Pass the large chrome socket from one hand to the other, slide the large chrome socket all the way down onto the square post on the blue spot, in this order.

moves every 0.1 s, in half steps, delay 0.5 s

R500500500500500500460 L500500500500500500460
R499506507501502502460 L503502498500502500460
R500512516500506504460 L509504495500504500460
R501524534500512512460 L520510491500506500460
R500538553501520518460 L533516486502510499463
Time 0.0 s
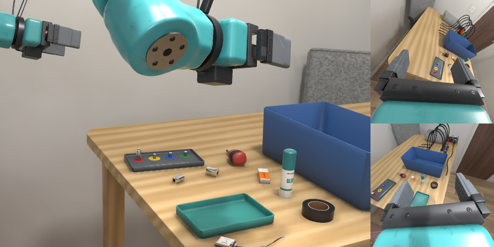C517 R527524412570523568572478434094 L438537517585523547553470420094

R499546567501524522464 L547522481502516499500
R498548570500526525500 L559528474502520499500
R498544565500528525500 L564530471503522498500
R497544568500528525500 L569532468505524497500
R497542564500528525500 L566532467507522496500
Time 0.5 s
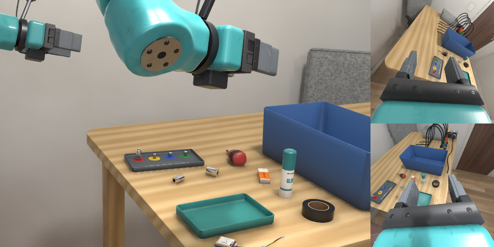C517 R527528417573528563568483429061 L441538515587523544550471418059

R497542564501528527500 L567534469507524496500
R497538559501528527500 L558530472507522496500
R497538559500528525500 L546522479505516497500
R497538559501528527500 L534516483503512498500
R495538556503528526500 L521510488503508498500
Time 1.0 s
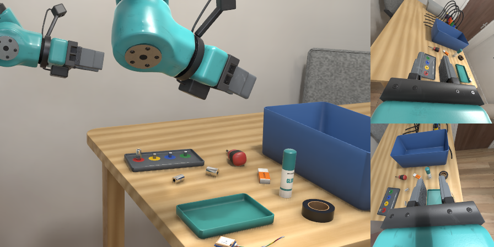C517 R526540435578545543550497413030 L458546508594520527532473409036

R496538555503528526500 L513506495
R495538553500526525500 L503502498500502500500
R497536552500526525500
R494536551500528525500
R495538549501528527500
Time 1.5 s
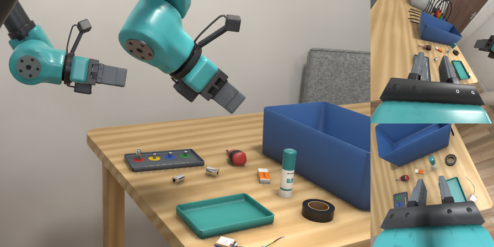C517 R525551452574563522523507403030 L471553502598516513517477404036

R493538550503528526500
R496538546502528524500
R496538546501528527500
R496540541501528527500
R495542540502528524500
